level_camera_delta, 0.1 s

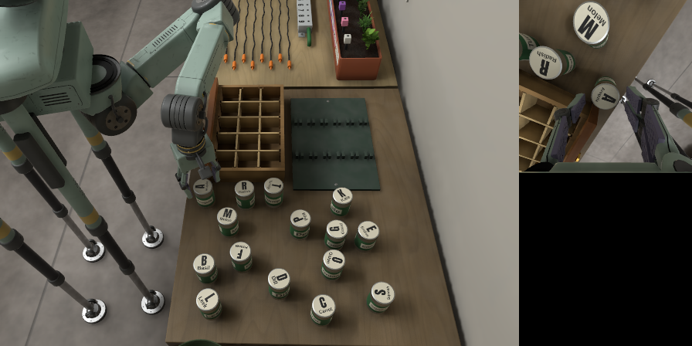R -171 838 570, 0 100 0, -89 0 -46, 66. Base. Camera 930, -3 82 58, 100 3 0

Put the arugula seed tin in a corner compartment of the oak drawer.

R500515500500500500500 B500500500
